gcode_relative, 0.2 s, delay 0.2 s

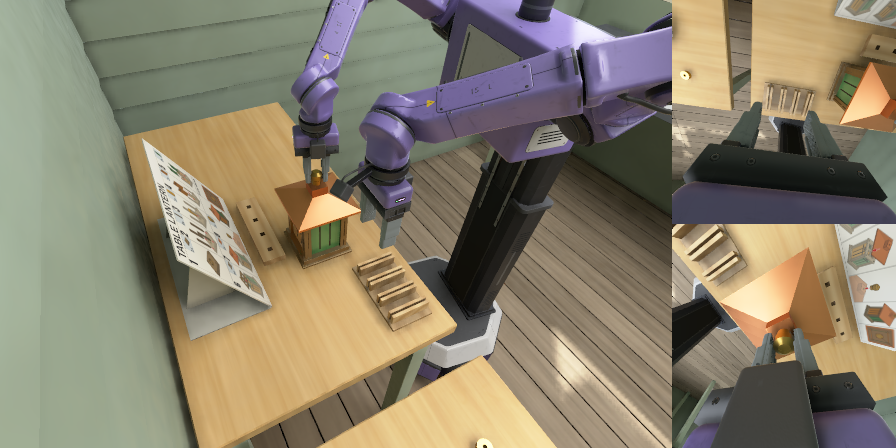R 523 12 236, 0 0 -100, 99 -15 0, 29. L 479 267 302, 0 0 -100, 14 -99 0, 60. Base. Camera 708 697 806, -23 -66 -72, -95 31 2

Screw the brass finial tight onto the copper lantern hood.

T1 G91 G1 X-0.1 Y0.0 Z0.0 A0.2 B-0.3 C-8.2 S24.5
